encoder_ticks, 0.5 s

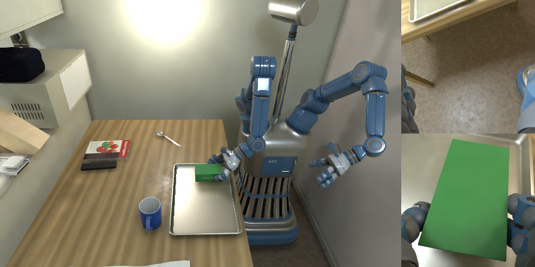R joints -23 37 -34 133 87 -50 73, 375 -371 47, 12 -78 -62, -99 -15 0, 65, tips 0 -45 116, 15 45 117, -15 42 117. L joints -5 37 -8 99 48 58 -49, 494 19 138, -2 -81 -58, -96 18 -22, 115, tips 0 72 116, 15 -71 117, -15 -71 117. Torso joints 37. Camera 1251 -489 833, -83 4 -56, 4 100 2
1784,2470,1661,3562,3037,1474,2881,65,0,-45,116,15,45,117,-15,42,117,1987,2464,1960,3173,2593,2707,1489,115,0,72,116,15,-71,117,-15,-71,117,37

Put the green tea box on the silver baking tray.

1790,2486,1665,3560,3028,1480,2900,63,0,-46,116,15,44,117,-15,41,117,1987,2464,1960,3173,2593,2707,1489,115,0,72,116,15,-71,117,-15,-71,117,37
